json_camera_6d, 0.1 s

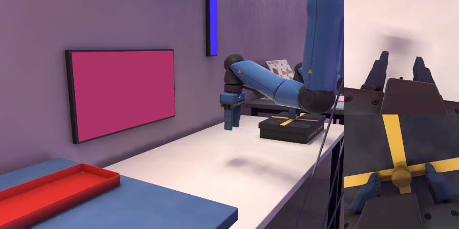R 596 2 1579, -9 96 27, 60 -16 78, 80. L 220 39 1190, 0 97 23, 61 -18 77, 45. Base. Camera 403, -3 -98 -18
{"right": {"position": [0.596, 0.002, 1.579], "rotation": [-0.793, -0.228, 0.565, 0.604, -0.164, 0.780], "gripper": 0.080}, "left": {"position": [0.220, 0.039, 1.190], "rotation": [-0.794, -0.141, 0.591, 0.607, -0.181, 0.773], "gripper": 0.045}, "base": [0.000, 0.000, 0.000]}

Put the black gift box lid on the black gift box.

{"right": {"position": [0.598, -0.020, 1.576], "rotation": [-0.793, -0.230, 0.565, 0.604, -0.164, 0.780], "gripper": 0.080}, "left": {"position": [0.220, 0.039, 1.190], "rotation": [-0.794, -0.141, 0.591, 0.607, -0.182, 0.773], "gripper": 0.045}, "base": [0.000, 0.000, 0.000]}
